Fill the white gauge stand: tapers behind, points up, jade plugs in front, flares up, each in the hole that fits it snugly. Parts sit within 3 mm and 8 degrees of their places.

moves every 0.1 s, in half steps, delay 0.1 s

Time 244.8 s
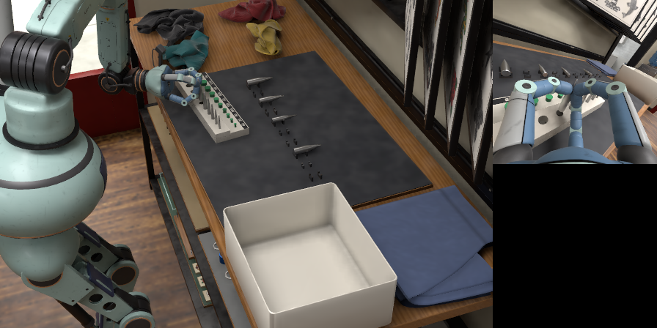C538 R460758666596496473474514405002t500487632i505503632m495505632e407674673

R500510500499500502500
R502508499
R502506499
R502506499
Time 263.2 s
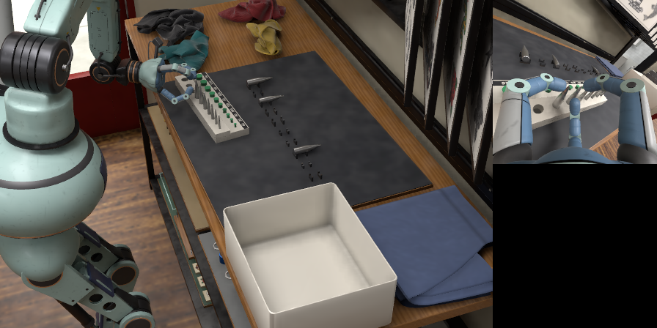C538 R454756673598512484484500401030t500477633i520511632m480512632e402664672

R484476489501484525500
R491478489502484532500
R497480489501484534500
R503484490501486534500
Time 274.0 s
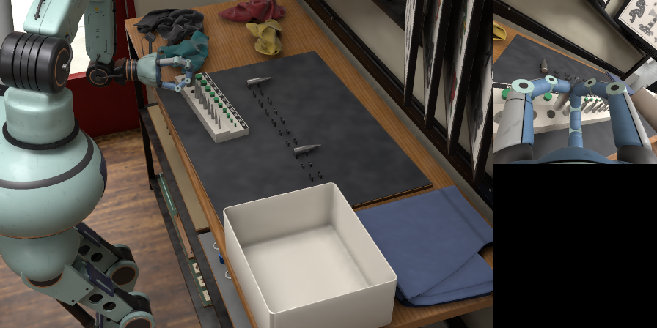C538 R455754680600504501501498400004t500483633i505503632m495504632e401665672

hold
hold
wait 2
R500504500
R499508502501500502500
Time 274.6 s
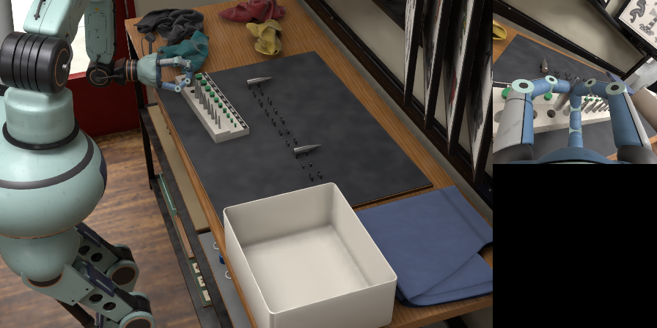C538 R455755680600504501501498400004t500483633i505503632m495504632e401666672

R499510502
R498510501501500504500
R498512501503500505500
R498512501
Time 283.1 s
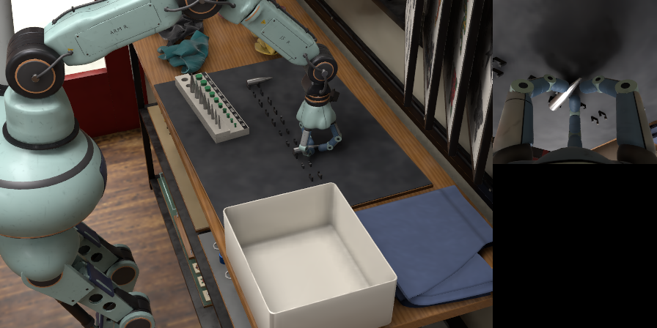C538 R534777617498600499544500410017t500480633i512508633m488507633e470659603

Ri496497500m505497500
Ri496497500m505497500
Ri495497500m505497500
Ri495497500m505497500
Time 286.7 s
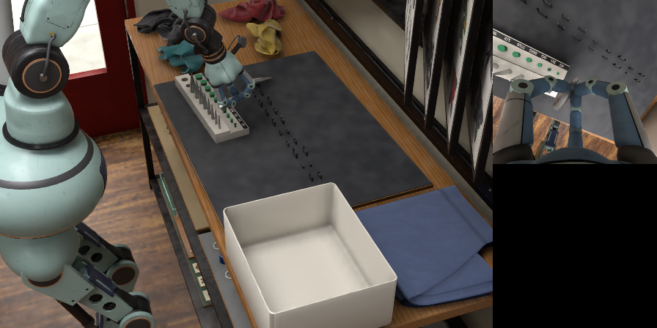C538 R483747637539591516536501407005t500482633i506503632m496504633e429610607

R423476570508506469500m519487480
R429482576509506467500
R437488578511506466500
R439492579511504466500
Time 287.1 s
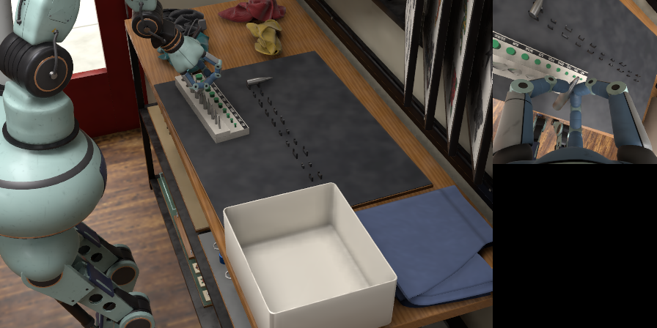C538 R467742653561577519531499405004t500482633i506503632m496504633e419610619

R440498569509506465500
R442504555509508465500
R448508548508508465500
R457512544508508465500
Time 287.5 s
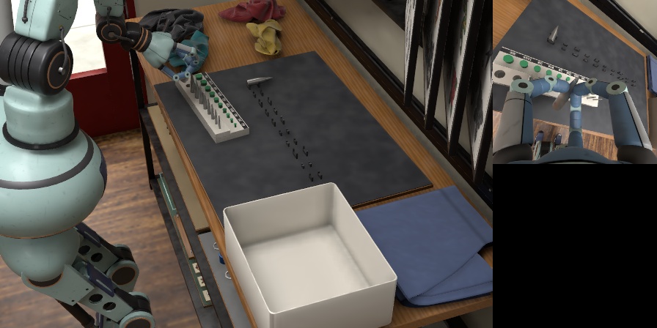C538 R454742667582554520525498403004t500482633i506503632m496504633e411620641

R467516545508508463500
R477518548506508462500
R482520549506510464500
R489522549507512467500
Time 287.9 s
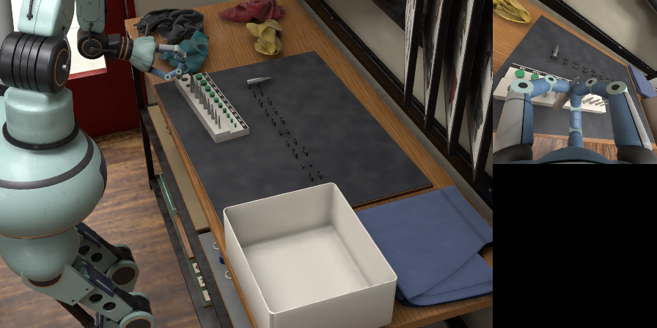C538 R449745677594529515517497401004t500482633i506503632m496504633e401638660

R494526546505514466500
R501528544505516468500
R505532541504516472500
R509530534502514478500
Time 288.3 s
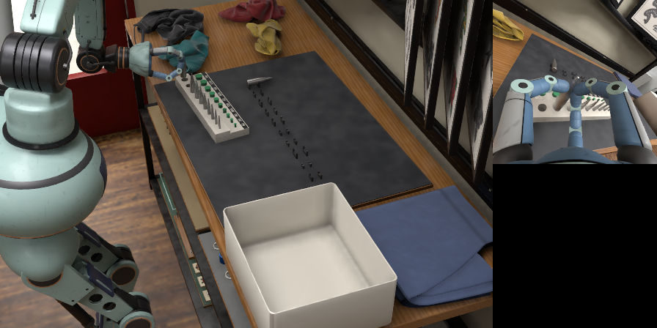C538 R450750685599509505505497400004t500482633i506503632m496504633e397659671

R507522519501508488500
R503512505501502496500
R501506498
hold
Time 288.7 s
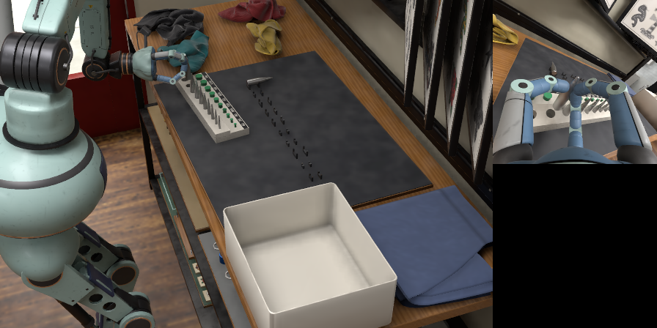C538 R451754688600504501501498400004t500482633i506503632m496504633e397666673

R500500500500500500500
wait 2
R500502500
R499506502
R499510502501500502500
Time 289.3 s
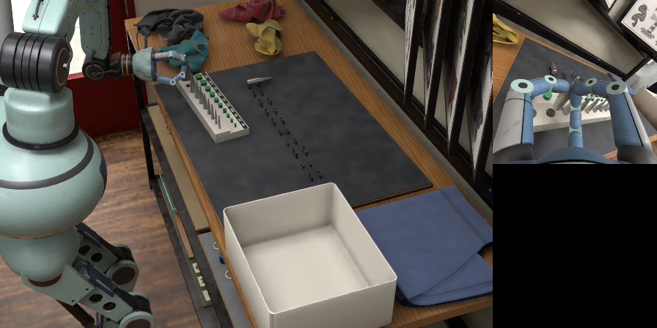C538 R451754688600504501501498400005t500482633i506503632m496504633e397666673

R498510501
R498510499501500502500
R498510499503500505500
R499510502
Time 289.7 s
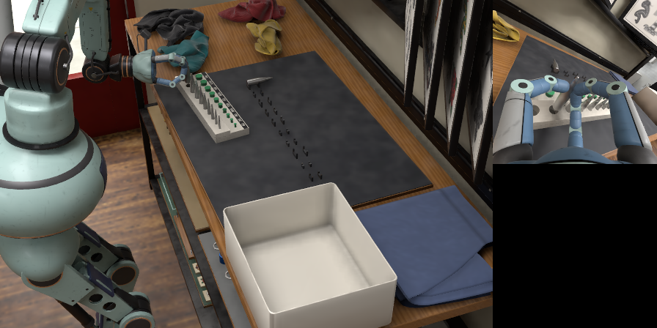C538 R450757688600506501501500400005t500482633i506503632m496504633e397667673

R499510502501500502500
R500510500
R502508499
R502506499
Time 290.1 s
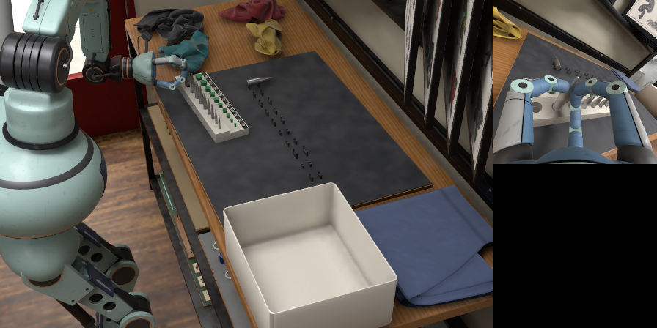C538 R450759688600507501501500400005t500482633i506503632m496504633e397669674

R502506499
R502506501
R500508500
R500500500
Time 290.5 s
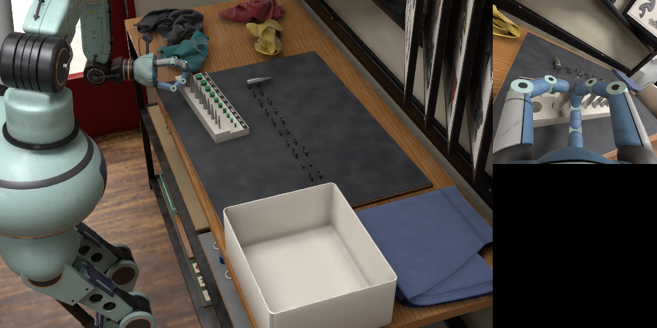C538 R451759688600507501501500400004t500482633i506503632m496504633e397670674

hold
hold
hold
hold
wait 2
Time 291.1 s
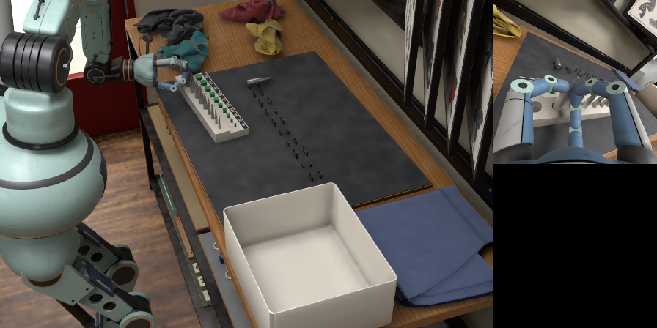C538 R451759688600507501501500400004t500482633i506503632m496504633e397669674

R498498499
R499496498504500501500
R501496498
R502498501
R501500502
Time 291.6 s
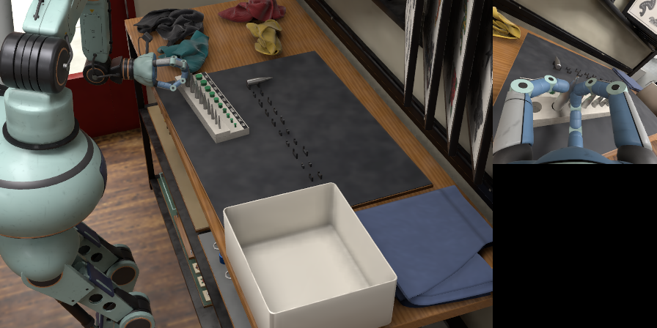C538 R451759688600508501501502400004t500482633i506503632m496504633e397669674

R499504502
R500506500
R500508500
R500510500
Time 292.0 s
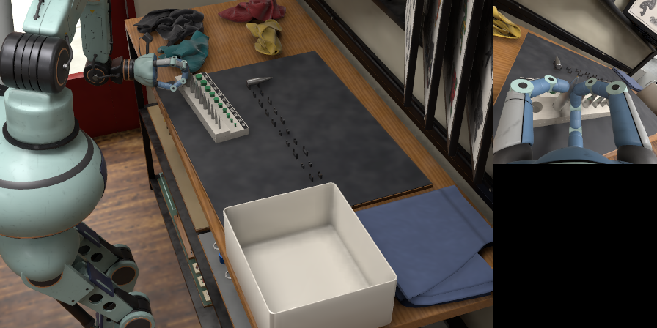C538 R451760688600508501501502400004t500482633i506503632m496504633e397670674

R500508500
R500508500
R500508500
R500506500
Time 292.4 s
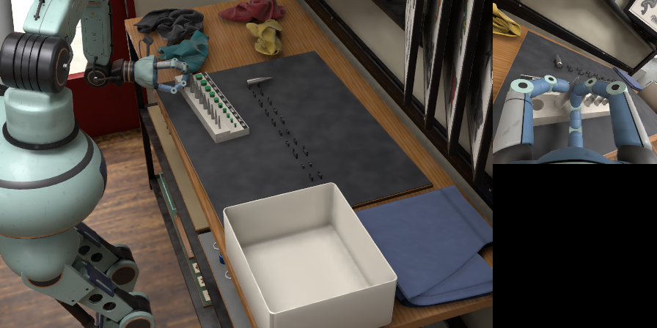C538 R451762688600508501501502400004t500482633i506503632m496504633e397672674

hold
hold
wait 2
Rt500512492i485492487m514491487
Rt500504498i495497497m505497497
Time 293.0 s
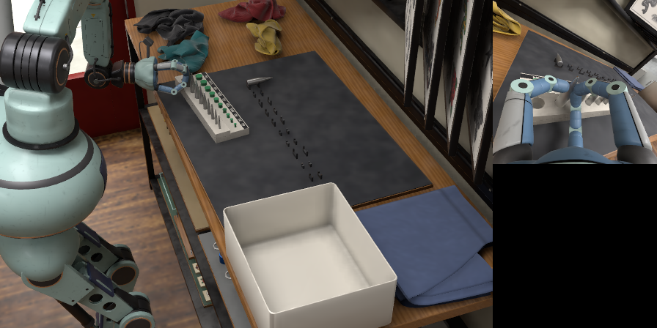C538 R451762688600508501501502400004t500482633i506503632m496504633e397672674

Rt500499500i501500500m499500500
Rt500496500i503502500m497502500
Rt500495499i505503499m495503499
Rt500487499i514509499m484509499
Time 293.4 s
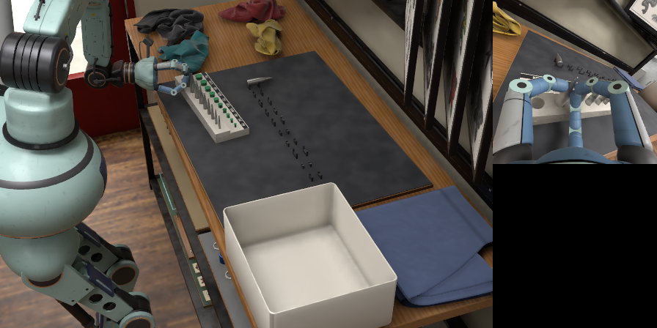C538 R451762688600508501501502400011t500478633i509505633m493506633e397672674

Rt500492499i513508500
Rt500499500m489505500
Rt500504500m493502501
Ri501501500m493501502
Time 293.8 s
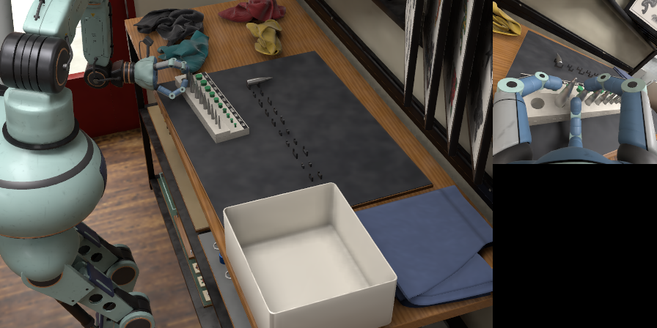C538 R451762688600508501501502400033t500473633i522512633m483512631e397672674

R500500500m493501502
R500494500t500501500m492501502
R502488501m493501502
R502484501
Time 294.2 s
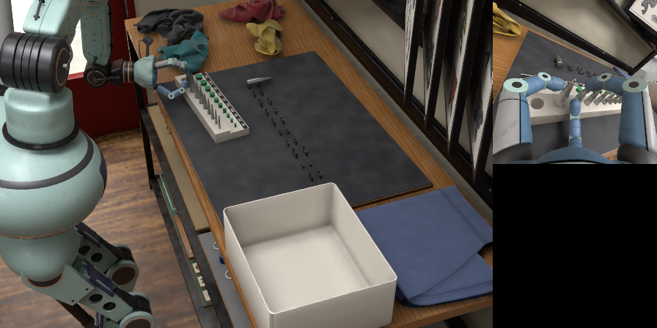C538 R451761688600508501501502400036t500475633i522512632m476513633e397670674

R498480499500498500500m500500501
R490476499499498502500m503499500
R487472501500498506500m503499499
R497468503501494513500
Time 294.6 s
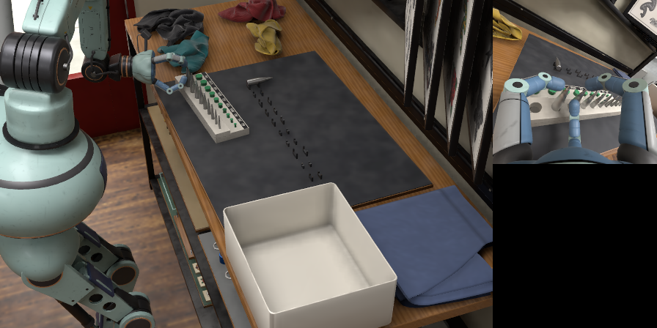C538 R449756688599510503503502400035t500475633i522512632m477513633e396664673

R510462503501490521500
R520462503500488529500m501500500
R526464505499486533500
R528468505499486535500
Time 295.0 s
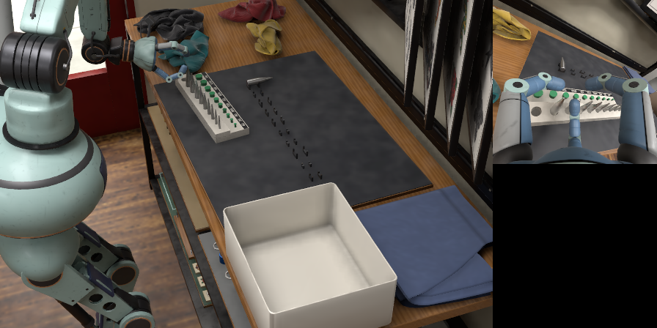C538 R453748689595530512512503401034t500475633i522512632m478512633e401645664

R530472504501486535500
R534476505501484535500
R535480508501484534500
R539482509501484534500
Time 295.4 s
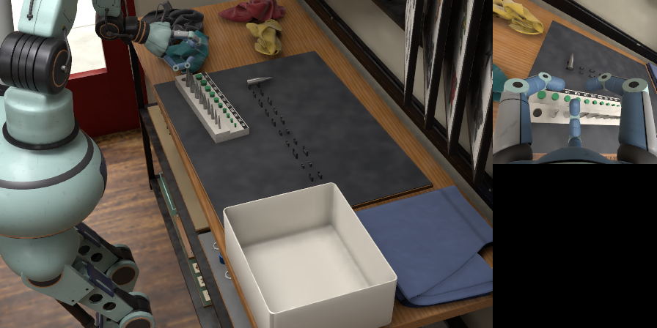C538 R460743691580555523523508403034t500475633i522512632m478512633e409628650

R539486509501482534500
R539488509501482534500
R542492507503482536500
R543498508503482536500
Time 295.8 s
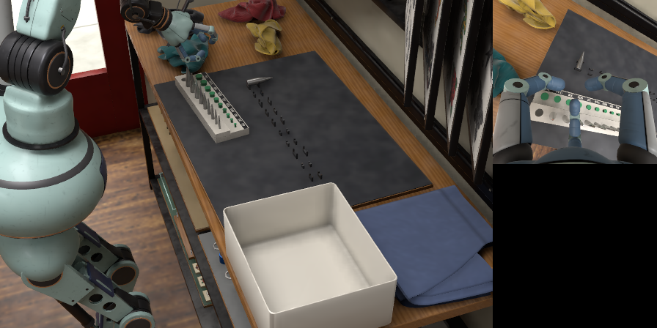C538 R468742693563571532531515406034t500475633i522512632m478512633e418619636

R545502508501482534500
R547508511501482534500
R545512510501482535500
R545516510503484536500
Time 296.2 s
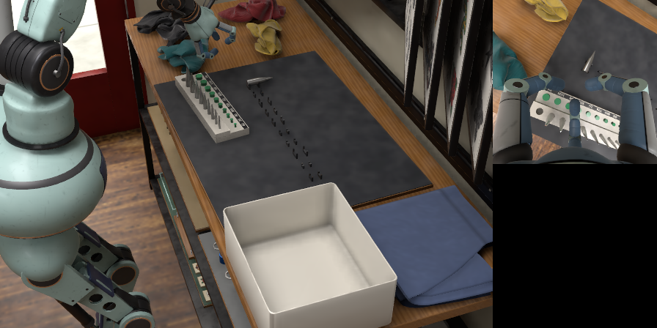C538 R477744695538584539538524411034t500475633i522512632m478512633e427619629

R544520512503484534500
R544524512501482534500
R544528512497482532500
R544534512492486531500
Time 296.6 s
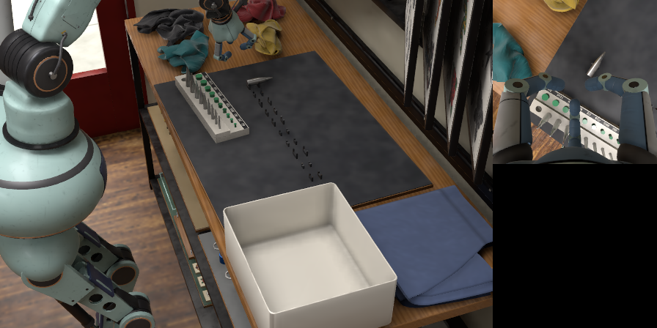C538 R486750698511590542542534416034t500475633i522512632m478512633e439629629

R540538513484488527500
R536540512476490520500
R532542511470494512500
R528544510466496503500
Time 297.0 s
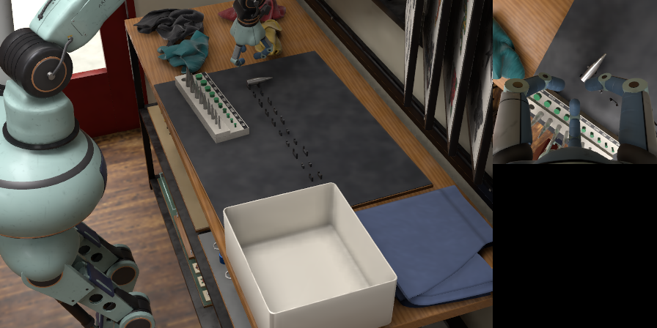C538 R494760700493597522543523413034t500475633i522512632m478512633e448645636

R524544511464498496500
R520542510467498491500
R514538508474498491500
R507528506485500494500
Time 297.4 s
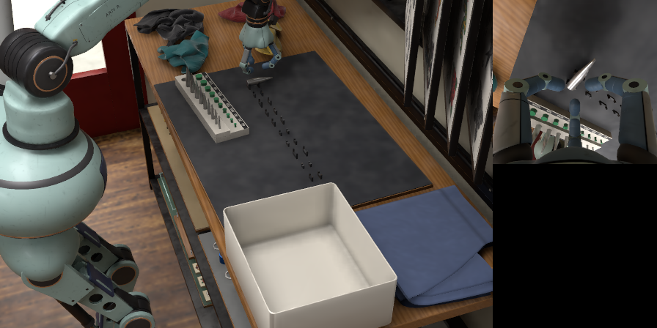C538 R498768701496600501545503411034t500475633i522512632m478512633e449662645

R501514502
R500504500
hold
hold
hold
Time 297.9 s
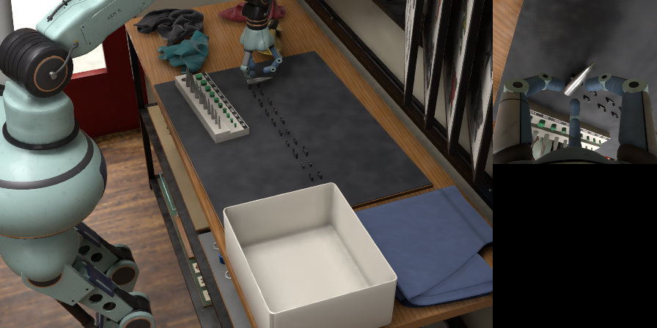C538 R499770701498600500545501411034t500475633i522512632m478512633e449664646

hold
R516506496
R529514491500502500500
R527520491
R518522495
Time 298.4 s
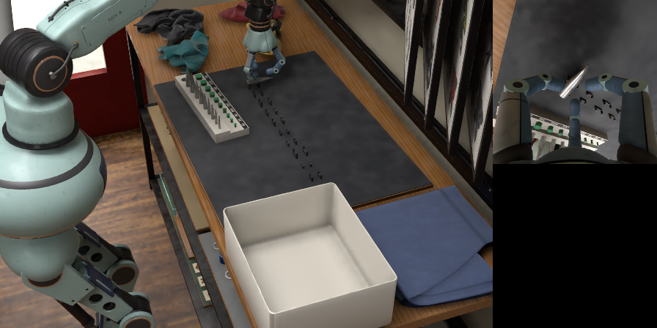C538 R503772700498600500544501410034t500475633i522512632m478512633e451669645

R509522498
R502524499
R500518500
R500510500
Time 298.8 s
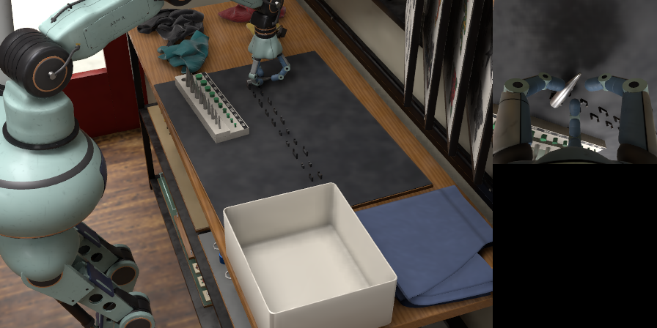C538 R504777699498600499544501410034t500475633i522512632m478512633e452673645

hold
hold
Rt500505500i496498500m505498500
hold
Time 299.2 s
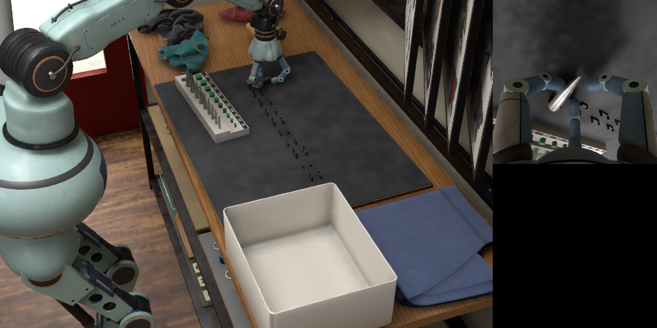C538 R504777699498600500544501410032t500476633i521512632m479512633e452673645

Ri496498500m505497500
Rt500498500i496497500m504497500
Ri496497500m504497500
Ri496497500m505497500
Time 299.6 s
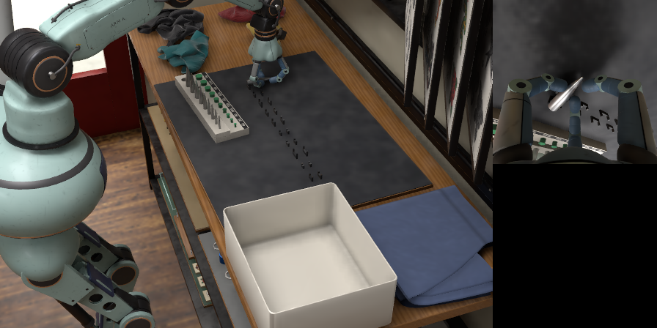C538 R504777699498600500544501410022t500477633i515508633m485508633e452673645

Ri496498500m505497500
Ri495498500m505497500
Ri495498500m505497500
Ri496498500m505497500
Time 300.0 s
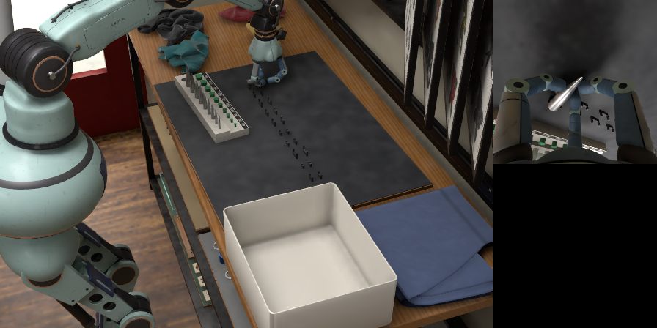C538 R504777699498600500544501410014t500477633i510506633m491505633e452673645

Ri496497500m505497499
Ri496497500m505497499
Ri495497500
Rt500506498i496498497m504497497
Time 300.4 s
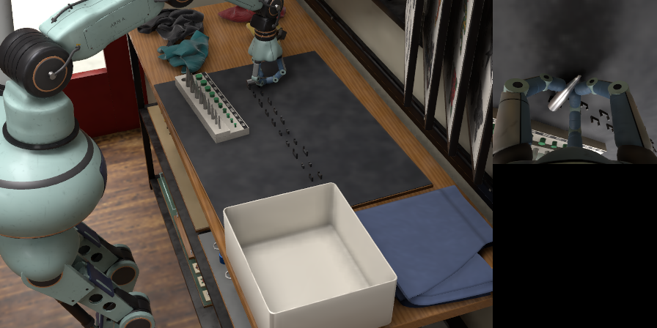C538 R504777699498600500544501410010t500476633i507504634m494503634e452673645

Rt500512495i490495490m511494490
Rt500516491i484492484m517491483
Rt500515491i483491484m518490482
Rt500516490i482490483m519488482
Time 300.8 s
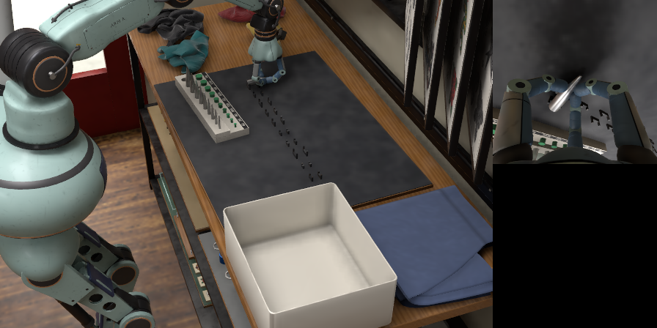C538 R504777700498600500544501410006t500480633i506504632m495504632e452673646

Rt500516490
Rt500517489i481489481m520487480
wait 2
R499498502
R499494504
R498480501502500501500
R494462500508500500500
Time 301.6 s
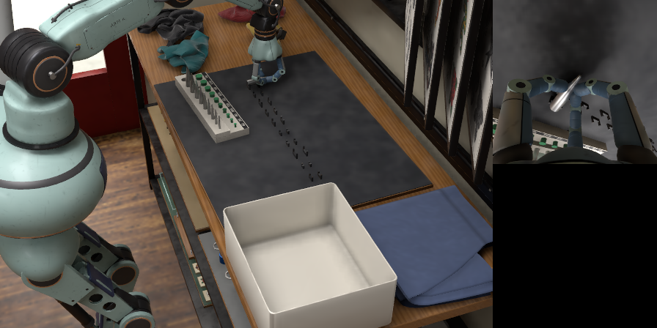C538 R504776700498600500544501410006t500480633i506503632m496504632e451672645

R484448498518500503500i480489481
R474438495526500503500
R467438493532500498500
R460440493535500493500
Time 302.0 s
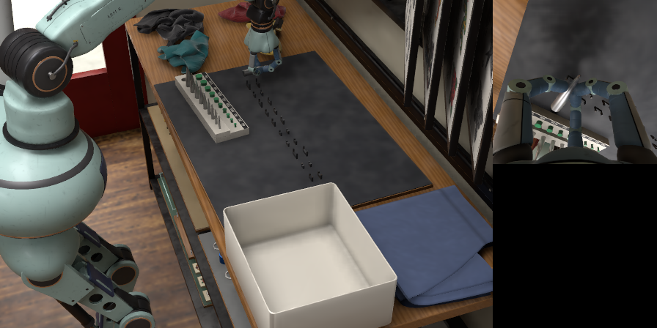C538 R500765700497599515544515411006t500480633i507503632m496504633e449652639

R454442494533502484500
R452446495527506476500
R448452494520508472500
R448458494514510471500
